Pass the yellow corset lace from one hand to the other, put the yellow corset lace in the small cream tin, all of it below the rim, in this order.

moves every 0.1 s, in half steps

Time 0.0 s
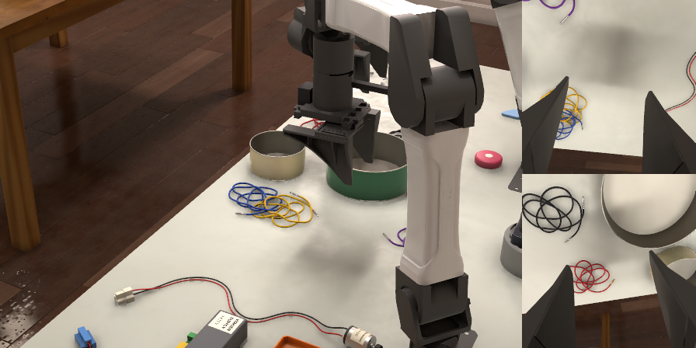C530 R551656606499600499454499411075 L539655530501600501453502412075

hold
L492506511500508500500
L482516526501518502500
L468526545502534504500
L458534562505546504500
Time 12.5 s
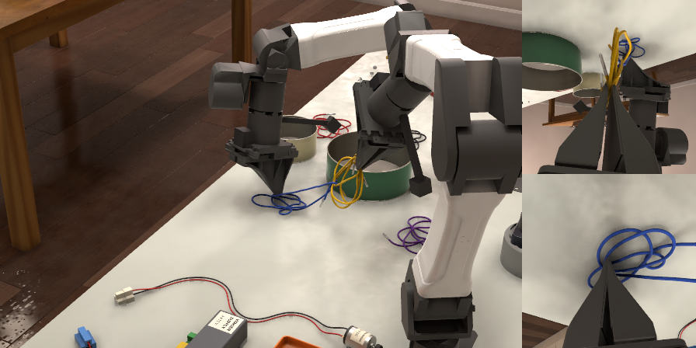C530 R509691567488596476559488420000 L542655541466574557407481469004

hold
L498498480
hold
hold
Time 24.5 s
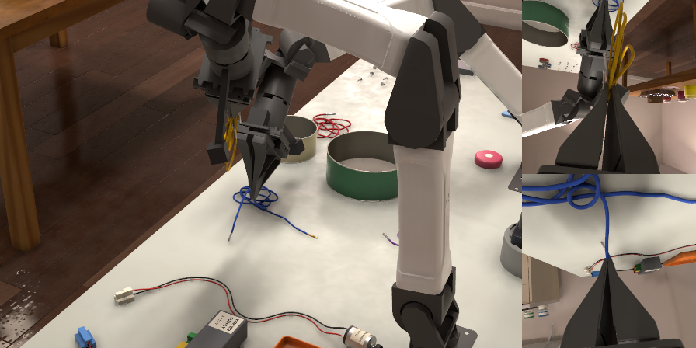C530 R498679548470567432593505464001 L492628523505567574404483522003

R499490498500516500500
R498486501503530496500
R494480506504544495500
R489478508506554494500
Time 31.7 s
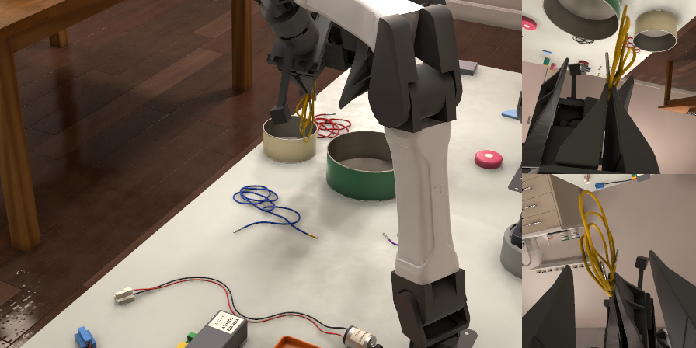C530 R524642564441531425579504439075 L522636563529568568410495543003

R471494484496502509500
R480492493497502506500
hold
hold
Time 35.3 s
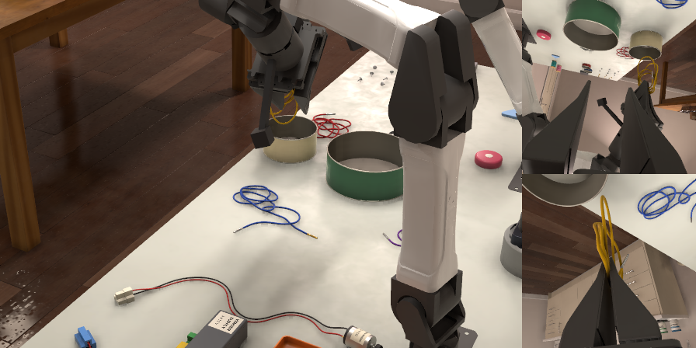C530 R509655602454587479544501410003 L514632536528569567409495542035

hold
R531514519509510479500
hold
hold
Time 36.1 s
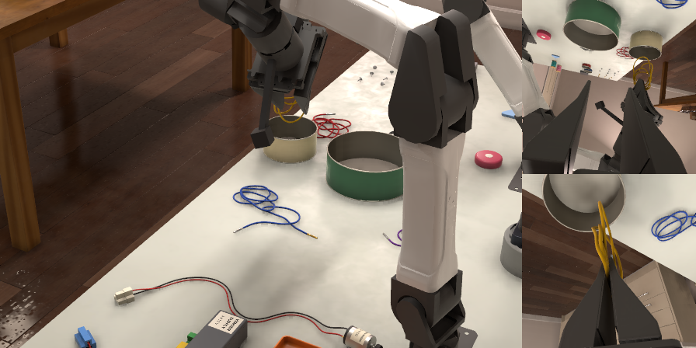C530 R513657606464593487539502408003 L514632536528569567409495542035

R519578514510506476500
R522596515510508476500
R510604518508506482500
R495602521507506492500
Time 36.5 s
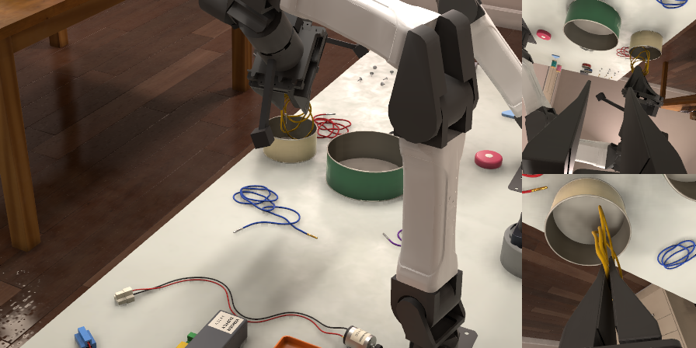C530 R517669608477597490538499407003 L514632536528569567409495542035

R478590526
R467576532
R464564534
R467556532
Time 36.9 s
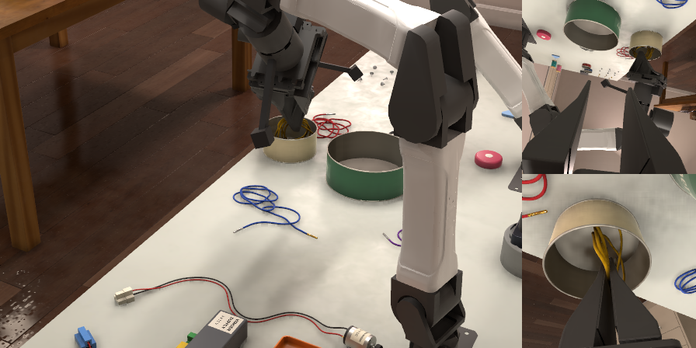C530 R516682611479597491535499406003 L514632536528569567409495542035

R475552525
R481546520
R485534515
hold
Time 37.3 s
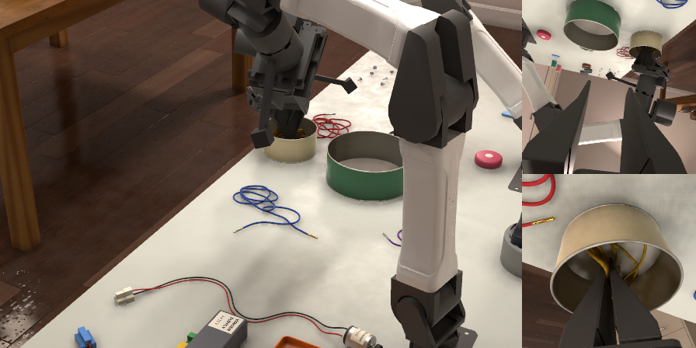C530 R514689614478597491535500406003 L514632536528569567409495542035

hold
R491506505
hold
R496506505503498501520
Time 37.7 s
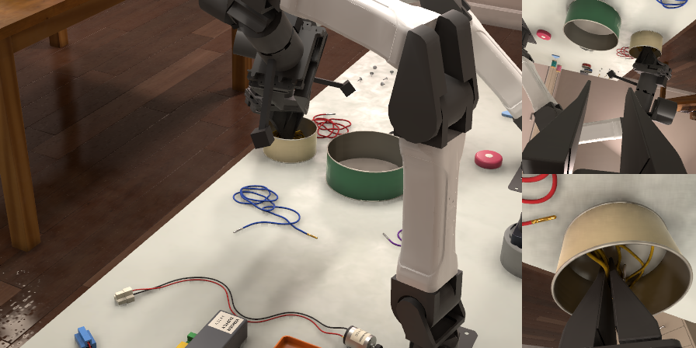C530 R513689614477597492535500406003 L514632536528569567409495542035

hold
R497504504
hold
R497494504 L505502502499500498500
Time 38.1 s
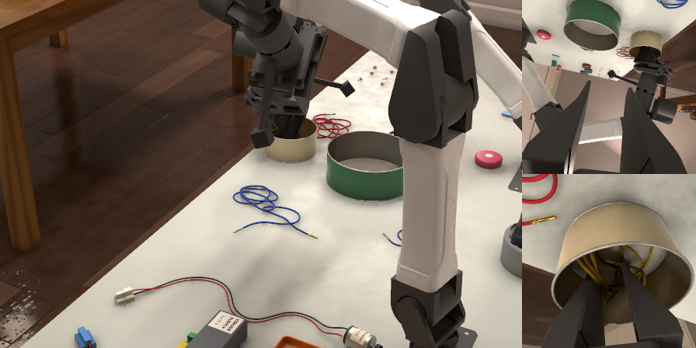C530 R513690614477597492536501407023 L514632536528569567409495542035

R498472501 L505510502496494497500
R501440497 L506522503490484494500
R506402494 L506536506483470493500
R523376492 L502546508477460492500
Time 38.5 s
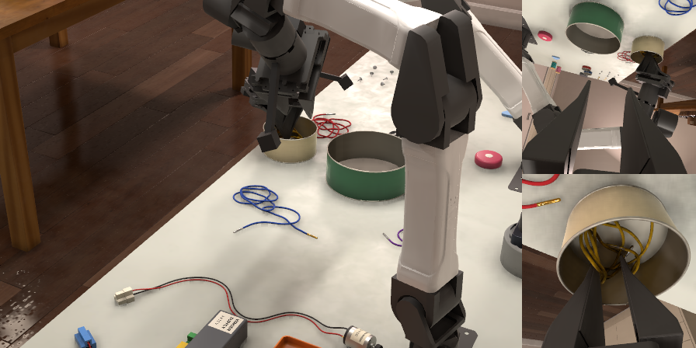C530 R511683614474596492536502407023 L516634536528570566408500539035

R555366493 L499554510474450494500
R597376497 L495556512471446493500
R635402506 L492558514470442496500
R649428510 L490556515470442496500
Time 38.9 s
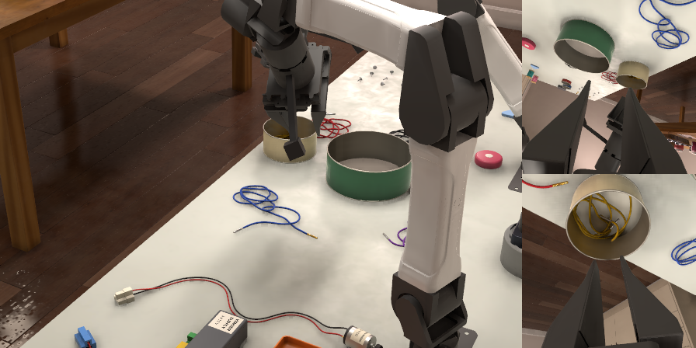C530 R518664613473596493536503407023 L519643537520578559403509521035

R635452513 L490556515470440496500
R603468512 L490554515472440495500
R559482508 L491556512471440493500
L492556511471440493500
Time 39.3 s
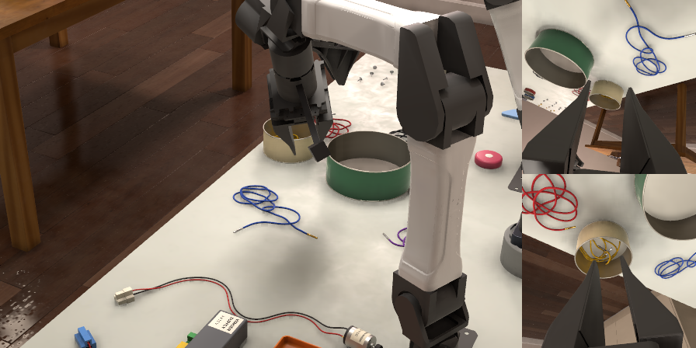C530 R536657615477597493535501406023 L520651539510585551401514496035

L494558510471440493500
L497560511471442493500
L499560510469442494500
L499560510469442494500
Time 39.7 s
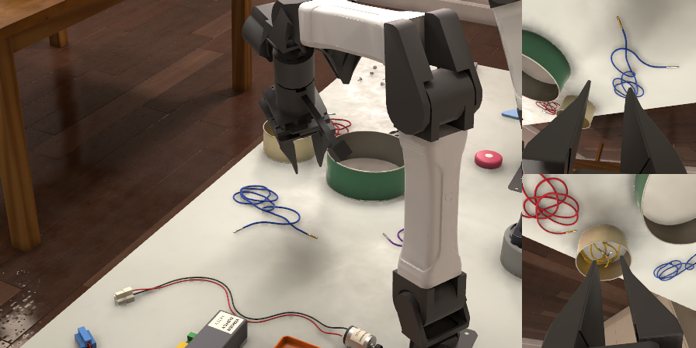C530 R538657615477597493535501406023 L521660541503592539406516471035

L500560509468442492500
L502558508471442493500
L504556507471442493500
L506556506471442493500
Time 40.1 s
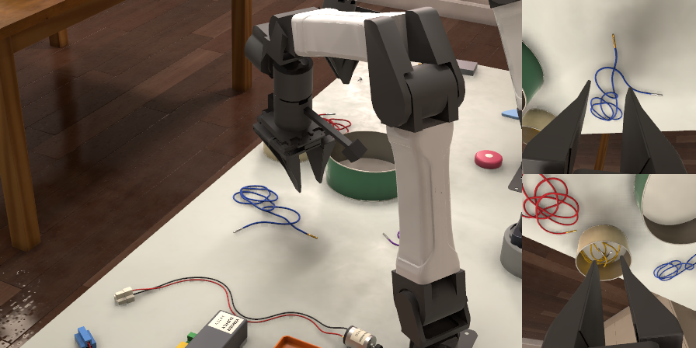C530 R538657615477597493535501406023 L522669542500597525416514448035

L506556506470442491500
L507552505470446491500
L508546502473452492500
L510536501477460495500
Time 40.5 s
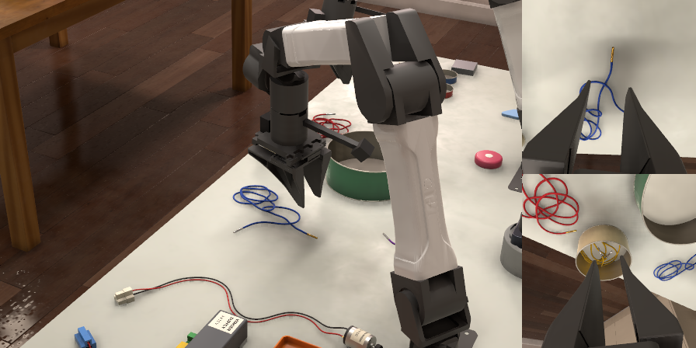C530 R538657615477597493535501406023 L523677544500599512431509428035

hold
hold
hold
hold
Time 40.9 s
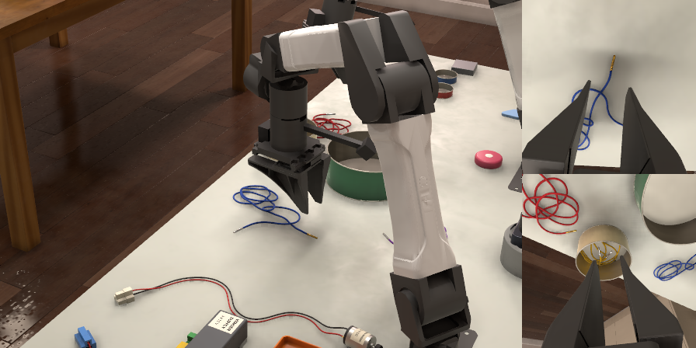C530 R538657615477597493535501406023 L524679544500600506439505421035

hold
hold
L494508501498506501500
L489516506498514501500
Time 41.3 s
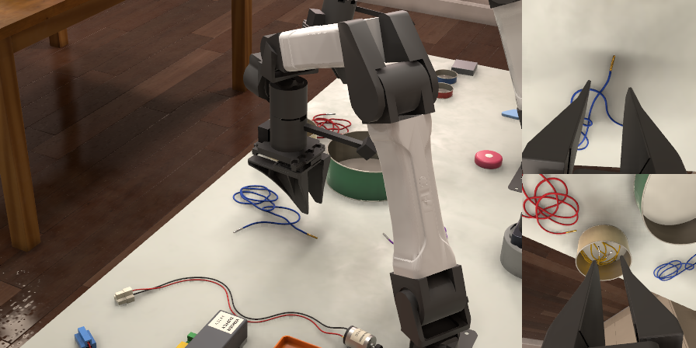C530 R538657615477597493535501406023 L524680544500600506440505420035

L482526510499528503500
L478534514502540504500
L473540517502550504500
L470544521503554505500
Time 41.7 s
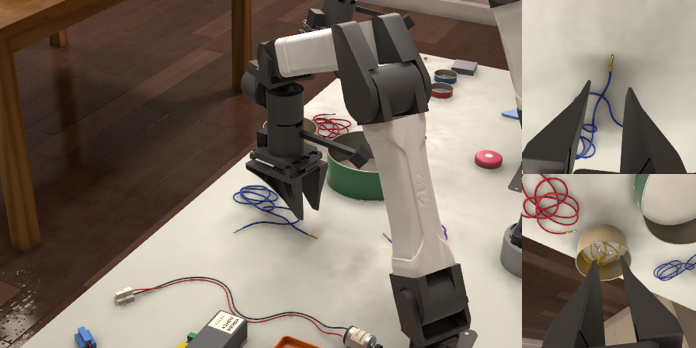C530 R538657615477597493535501406023 L522684545501600505430504428035

L472546520505546504500
L476546515
L483542511
L489536508
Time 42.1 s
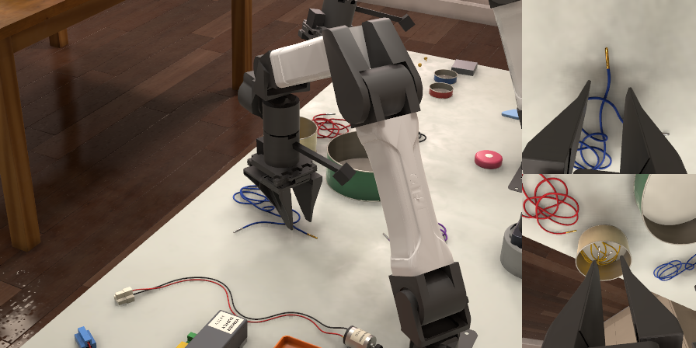C530 R538657615477597493535501406023 L519690547501600505419503442035

L493524508
hold
hold
hold
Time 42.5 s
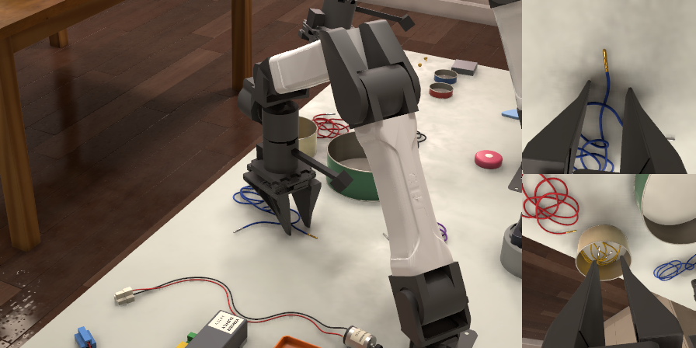C530 R538657615477597493535501406023 L518692547500600506418503443035

L496506505501502502465
hold
L498506505
hold
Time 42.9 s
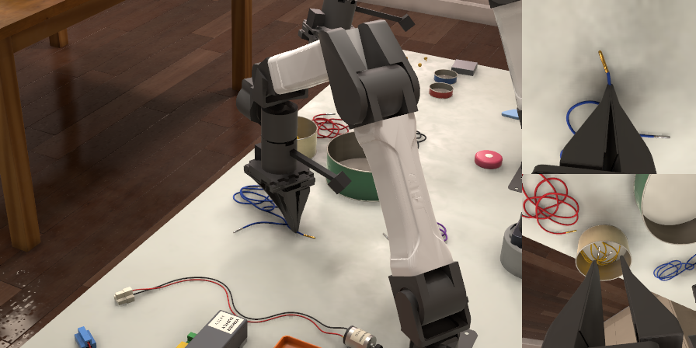C530 R538657615477597493535501406023 L517693547499600505417501444000

L505504509
L505494509504488495500
L504482507504472495500
L505474509504456495500
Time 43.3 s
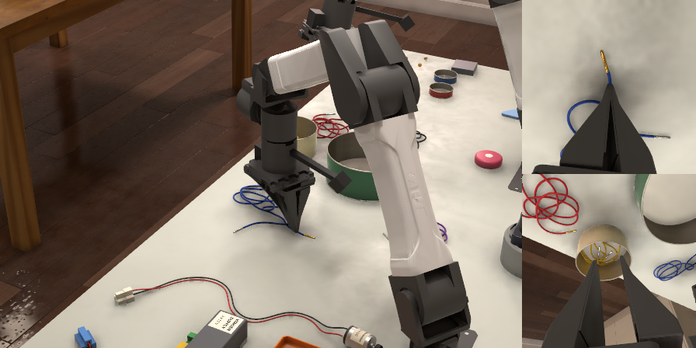C530 R538657615477597493535501406023 L517692547499600505419502441000

L504470507503446496500
L504474507502440495500
L504482507502438495500
L504490507501436493500
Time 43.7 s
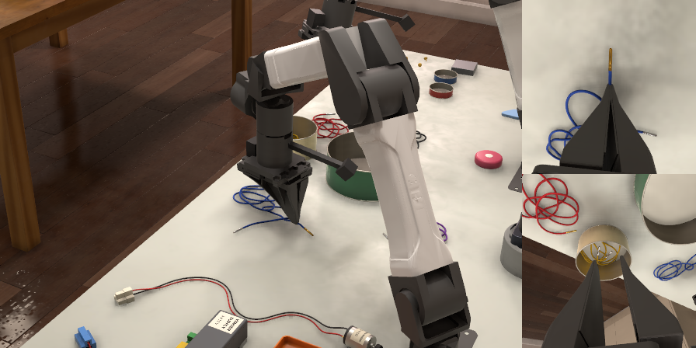C530 R538657615477597493535501406023 L517689548499600506435504424000

L502492508502436495500
L500494509502436495500
L501494511502436495500
L501496511502436495500
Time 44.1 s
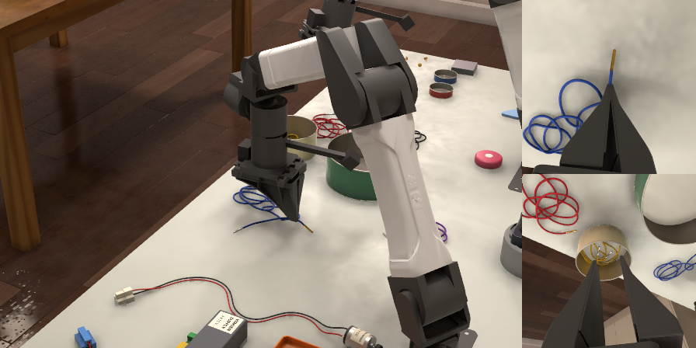C530 R538657615477597493535501406023 L516688549499600506459505409000

L501496513502436495500
L499496514502436495500
L497496515502436495500
L497496515502434495500
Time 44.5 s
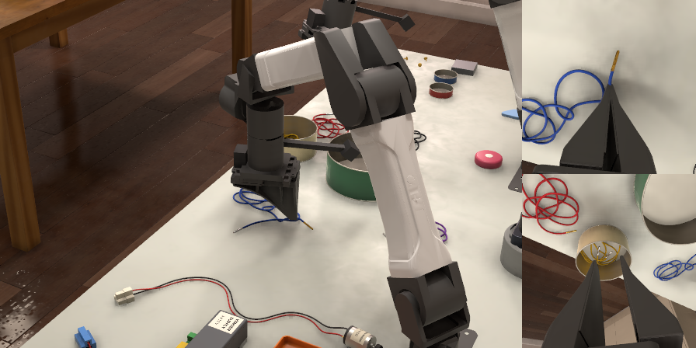C530 R538657615477597493535501406023 L516688550499600506485506401000

L497496515502434495500
L498496517503434496500
L498496517503434496500
L496496518503436496500
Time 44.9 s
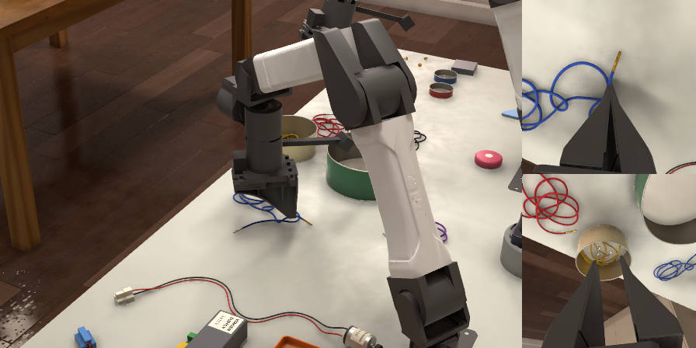C530 R538657615477597493535501406023 L516688551499600505513505401000

L494494519503434496500
L493496520503434496500
L493500520503434496500
L491506521503434496500
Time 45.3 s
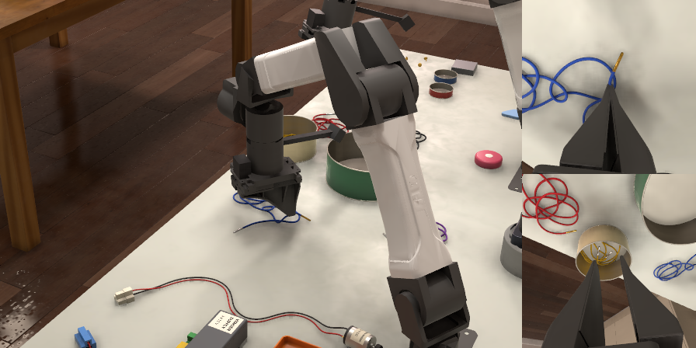C530 R538657615477597493535501406023 L515688553499600505540505409000

L491510521504434498500
L489512522505434497500
L489512522505436497500
L488508520504448498500
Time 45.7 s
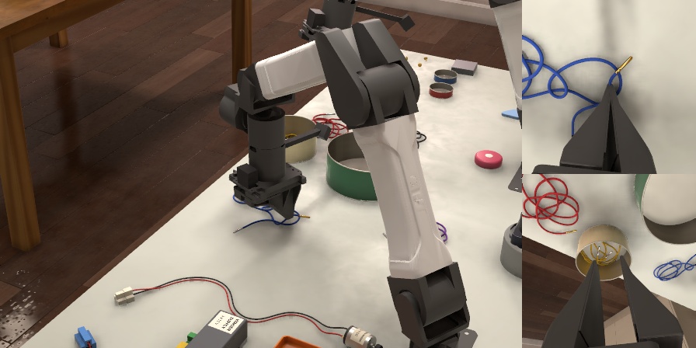C530 R538657615477597493535501406023 L515691554500600504564503423000

L492502518504464500500
hold
hold
hold
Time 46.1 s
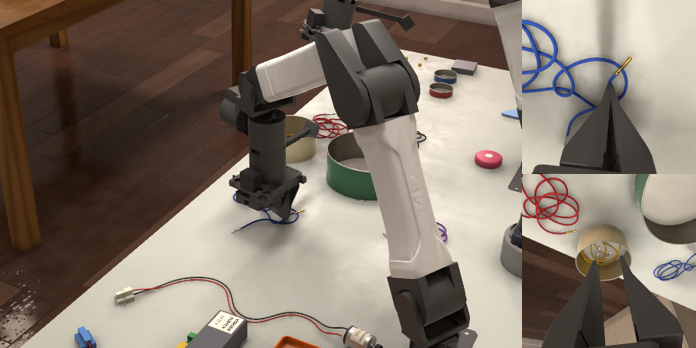C530 R538657615477597493535501406023 L514691556499600505574504433000

hold
L493488499503494501500
L485480497502492499500
L473474497502486499500
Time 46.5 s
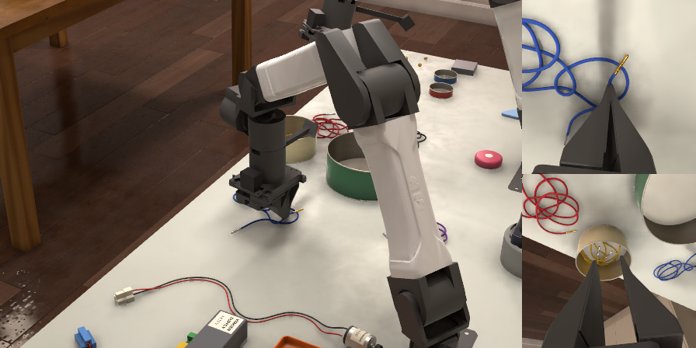C530 R538657615477597493535501406023 L513691556499600505576504435000

L464472497502484499500
L457480496501480497500
L456490499499480498500
L467504502
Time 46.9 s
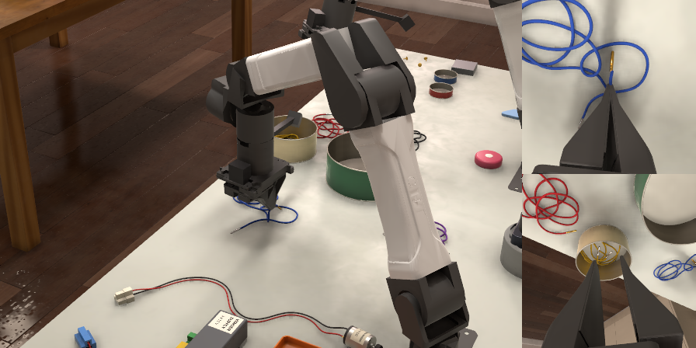C530 R538657615477597493535501406023 L506687556497600507580506441000

L486516503498492496500
L510524501498502496500
L527526499499510498500
L536524494499514498500
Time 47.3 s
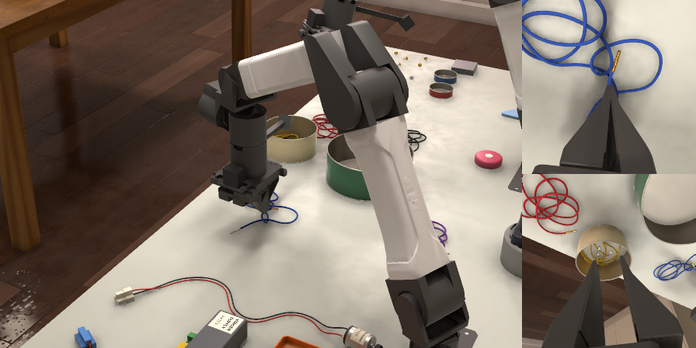C530 R538657615477597493535501406023 L506690556499600505582504442000

L535514492502516499500
L522504495
hold
hold
